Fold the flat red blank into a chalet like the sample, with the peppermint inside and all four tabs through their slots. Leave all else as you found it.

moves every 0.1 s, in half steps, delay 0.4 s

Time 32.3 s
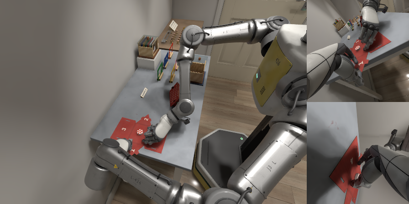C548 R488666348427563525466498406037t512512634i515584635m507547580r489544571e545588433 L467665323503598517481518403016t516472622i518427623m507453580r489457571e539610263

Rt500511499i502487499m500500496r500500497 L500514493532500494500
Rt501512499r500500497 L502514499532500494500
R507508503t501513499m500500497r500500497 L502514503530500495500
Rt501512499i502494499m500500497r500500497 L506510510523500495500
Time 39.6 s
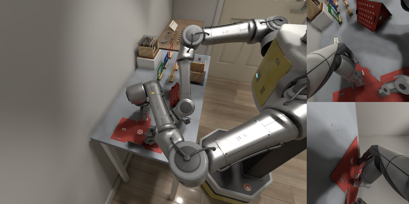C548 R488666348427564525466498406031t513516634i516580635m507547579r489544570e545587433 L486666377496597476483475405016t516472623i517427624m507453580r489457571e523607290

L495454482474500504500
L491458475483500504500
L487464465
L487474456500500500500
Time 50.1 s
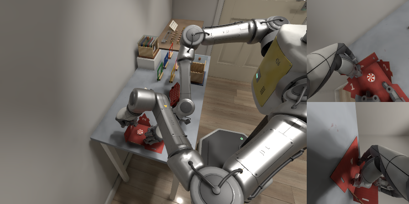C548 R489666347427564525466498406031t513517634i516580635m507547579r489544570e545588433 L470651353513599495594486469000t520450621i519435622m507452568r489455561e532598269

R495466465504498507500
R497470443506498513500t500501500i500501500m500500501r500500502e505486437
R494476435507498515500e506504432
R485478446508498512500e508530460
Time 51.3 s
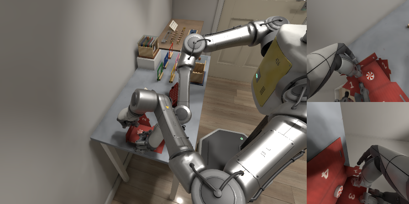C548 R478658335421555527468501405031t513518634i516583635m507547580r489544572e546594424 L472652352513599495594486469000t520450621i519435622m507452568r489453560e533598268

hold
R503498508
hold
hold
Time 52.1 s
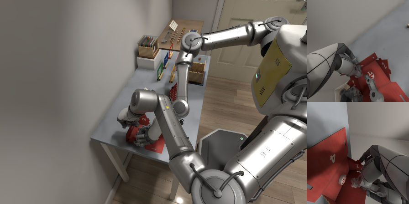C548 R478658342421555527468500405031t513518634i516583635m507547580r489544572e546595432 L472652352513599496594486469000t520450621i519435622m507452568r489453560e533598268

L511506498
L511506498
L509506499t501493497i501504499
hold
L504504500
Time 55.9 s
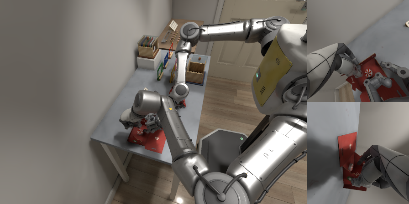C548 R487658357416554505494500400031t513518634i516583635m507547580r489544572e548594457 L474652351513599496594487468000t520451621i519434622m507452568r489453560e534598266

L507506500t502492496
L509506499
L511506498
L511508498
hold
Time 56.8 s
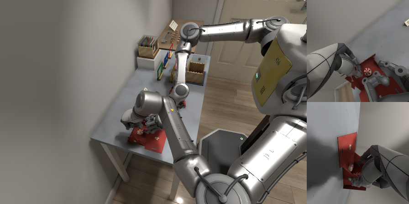C548 R487658357416554505494500400031t513518634i516583635m507547580r489544572e548594457 L476653351513599496594487468000t519451622i519434622m507452568r489453560e535598265

R551494491 L514510496
R563490479499502498500 L514508496
R566490465500510496500 L512506497
R562490456498518494500e489490441 L512506497
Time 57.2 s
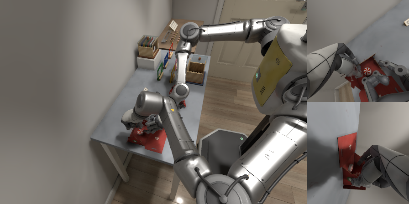C548 R488658357416554505494500400031t513518634i516583635m507547580r489544572e548594458 L476653351513599496594487468000t519452622i519434622m507452568r489453560e535598265

R558490446496522490500
R557492445495526489500
R556494446495526489500 L501504502498498494500
R548500453496524490500 L498500501496498490500e486490516
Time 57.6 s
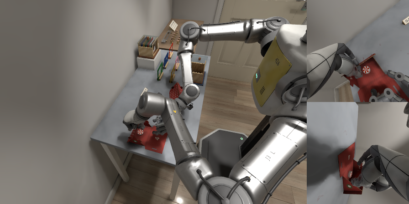C548 R500657353417556507491499400031t513518634i516583635m507547580r489544572e547592454 L478654350512599496594487469000t519452622i518433622m507452568r489453560e536599263

R533516470498516494500 L495498503497500488500
R517528487e504522469 L493498504496500486500
R508522497 L493498504494500487500
R503508501 L495498503495500489500
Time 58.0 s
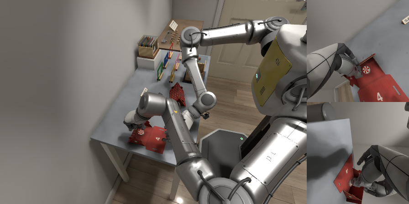C548 R512656342424562519474498403031t513518634i516583635m507547580r489544572e546593439 L479654350513599496594486469000t519452622i519433622m507452568r489453560e536598264

R503500501500500500500 L498498504
L501500502
R503498501 L503502501499500498500
hold
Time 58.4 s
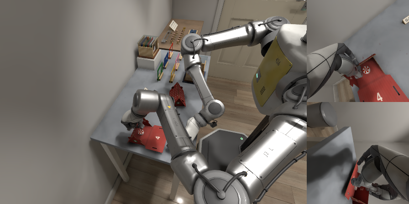C548 R516660338427564524467498406031t513518634i516583635m507547580r489544572e546597431 L477653350521597493593477470000t519453622i519434622m507452568r489453560e533596267

R501502502
R499514503
R497526502
R489522505
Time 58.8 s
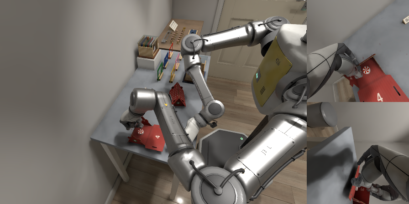C548 R516661338427564524467498406031t513518634i516583635m507547580r489544572e546597431 L477653350524597492592475470000t519452622i519434622m507452568r489453560e532595268

R482510509
R476502511
R476498511e498492508
R482490509 L506504498501500502500
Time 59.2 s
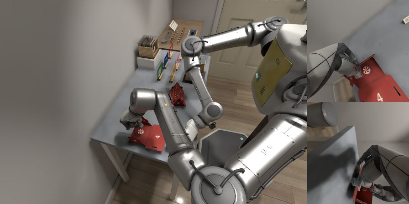C548 R515664338427564524467498406031t513518634i516583635m507547580r489544572e547600431 L477653350524597492592475470000t519452622i519434622m507452568r489453560e532595268

R490478506 L511506498502500506500
R490466504 L512508497504500510500
R484460505 L514510496504500510500
R475460509 L514510496504500510500
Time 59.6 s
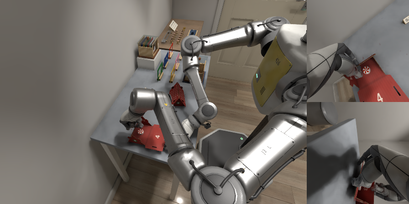C548 R510665340427564524467498406031t513518634i516583635m507547580r489544572e547600433 L477652350524597492592475470000t519452622i519434622m507452568r489453560e532595268

R466464514 L513510499503500508500
R460468516e497470514 L509508499
R458478515
R456486516 L504506500499500498500
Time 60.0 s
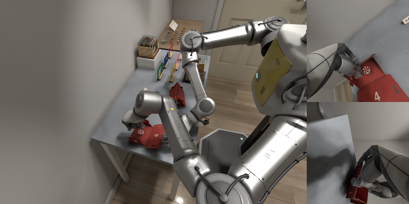C548 R507658341427564524467498406031t513518634i516583635m507547580r489544572e546595435 L478653350516599495594483469000t519453622i519434622m507452568r489453560e534597265

R460492516
R476496511t500499500
hold
hold
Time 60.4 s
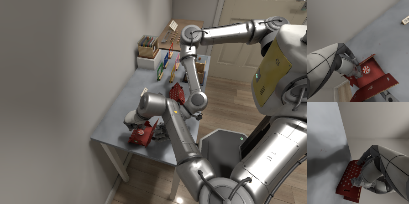C548 R498653344427564524467498406031t513518634i516583635m507547580r489544572e545590438 L479654350513599496594487469000t519452622i519433622m507452568r489453560e536598263

hold
L499500503499498498500t501495497i500502500
L494494506t500500501i500501500
L496494505497500495500t500501500i500499500
L502494503496500490500
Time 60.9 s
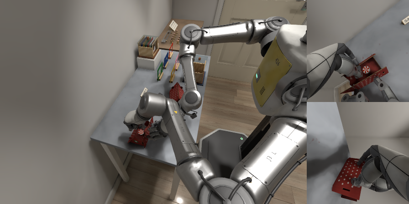C548 R494653345427564524467498406031t513518634i516583635m507547580r489544572e545589440 L479654350513599496594487469000t519452622i519433622m507452568r489453560e536598263

L506494501494500480500t500501499i500498500
L504492500491500470500t500501500
Rt500501500 L503490501487500465500t499506500i499495500m500500501
R501498502 L504488502486500464500t498514500i499490501m500501506r500502505
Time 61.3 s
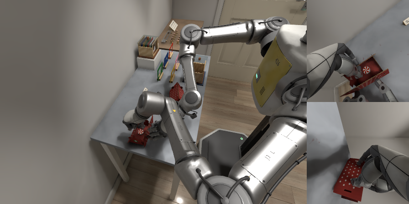C548 R494653345427564524467498406032t513518634i516583635m507547580r489544572e545589440 L478653350514599495594485469000t519453623i518433622m507452568r489453560e535598264

R496498505 L503488501488500463500t497517499i498488501r500503507
R490498506 L501490502489500464500t498511500i499493501m500500507r500503507
R485498507 L499492503489500467500t499504500i499498501m500500506r500501506e471488554
R484500508 L498494504488500470500m500500505
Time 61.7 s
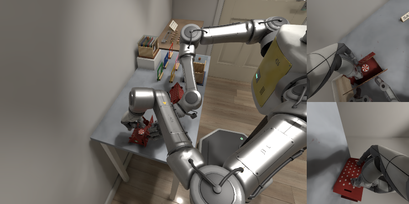C548 R494653345427564524467498406032t513518634i516583635m507547580r489544572e545589440 L479652350533594490589466471000t519456623i518430622m507452568r489453560e531594270

R485500507 L498494504490500473500
R485502507 L499494503492500477500i500502500m500500502r500500501
R487502506
R487502506e500502500 L503498501498502497500
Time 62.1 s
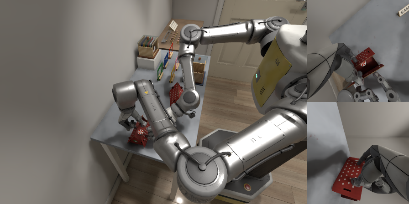C548 R492653346427564524467498406031t513518634i516583635m507547580r489544572e545589440 L480650350556581482577441475019t516471622i516419624m507453577r489457569e525591280

R489502505 Li500501499
R490502506t500499500 Li500501499
R493502504i500501501
R498500504 Li500501500
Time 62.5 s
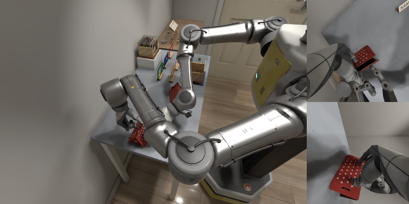C548 R488653347427564524467498406031t513518634i516583635m507547580r489544572e545590441 L480649350569570479566428478018t516471622i517420624m507453580r489456571e521591288

hold
hold
hold
R501500502 L501496502t500503500i500497502
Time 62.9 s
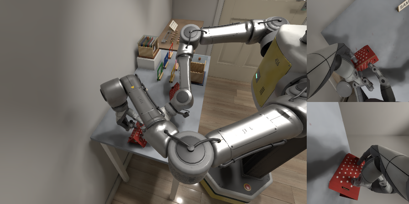C548 R486654348427564524467498406031t513518634i516583635m507547580r489544572e545590441 L480649350568570478566428478018t516471622i517420623m507453580r489456571e521591288

R512494500t499496500i499505499 L495486503t499508500i500492506
R524488497t499492500i500510499 L488474503t498511501i500490509
R535476504500496500500t498490500i500510500 L485460488503504508500t498512504i500488510
R543470515500492500500t498490500i500510500e501470528 L490452469507510515500t498509505i500492506
R547462529501488497500t499492500 L492446450510516520500i500497502
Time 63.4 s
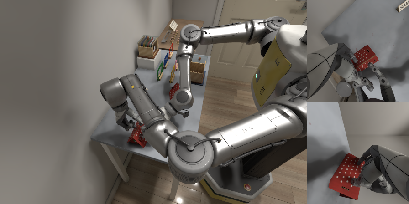C548 R486654348427564524467498406032t513518634i516584636m507547580r489544572e545590441 L479648350568570478566428478020t516472622i517419625m507453580r489456571e521591288

R550460537502484496500t499496500 L496442441511518524500i500501499
R551458543502484496500 L495442439511518524500i500503499
R551458543501484497500 L495444439511518524500t500501500i500503498
R550456544501484497500 L495444439512518523500i500502497
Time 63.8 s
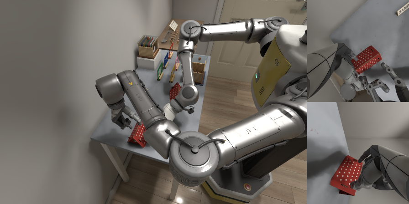C548 R493649350426564521471498404050t511506634i516596635m507547580r489544572e546586444 L476641346562575477570434473041t513485627i516404636m507453580r489456571e522587286

R547460541502484496500 L497446443511518521500i500502497e539470446
R531474526 L498464463506512513500i500502497
R512490511501496497500 Li500502498
L500500500
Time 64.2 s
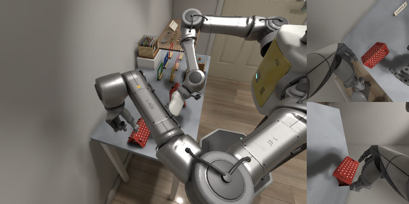C548 R503641358426566513483499402053t511503634i516598635m507547580r489544572e548578457 L473629332544586476575450458040t513487628i517408634m507453580r489456571e529582271

hold
hold
hold
R504496500 L507496503
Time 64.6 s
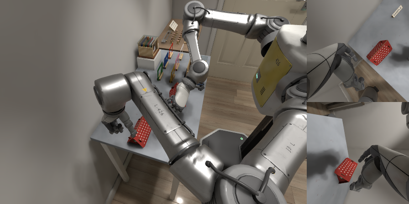C548 R508637362426567508489500401053t511503634i516598635m507547580r489544572e551572465 L472624326535591477576458450039t513487628i517411630m507453580r489456571e536577263

L507496503
R504498502
R504498502
hold
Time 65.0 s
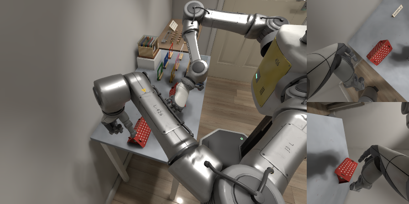C548 R508637362426567509489500401053t511503634i516598635m507547580r489544572e551572465 L472624326536591477576457451039t513487628i517411630m507453580r489456571e536577263

hold
hold
hold
hold
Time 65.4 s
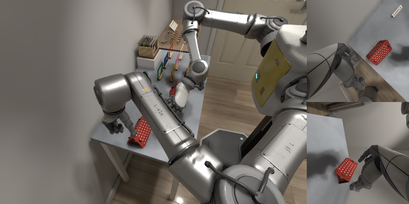C548 R508637362426567509489500401053t511503634i516598635m507547580r489544572e551572465 L473624326536590477576457451039t513487628i517411630m507453580r489456571e536577263

hold
hold
hold
hold
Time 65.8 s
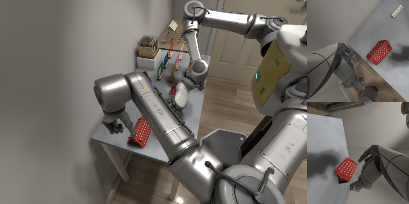C548 R508637362426567509489500401053t511503634i516598635m507547580r489544572e551572465 L473624326536590477576457451039t513487628i517411630m507453580r489456571e536577263

hold
hold
hold
hold
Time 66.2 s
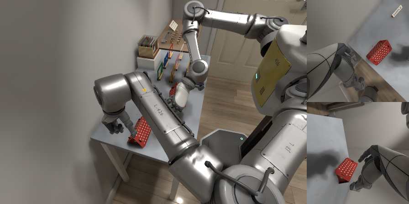C548 R508637362426567509489500401053t511503634i516598635m507547580r489544572e551572465 L473624326536590477576457451039t513487628i517411630m507453580r489456571e536577263

done
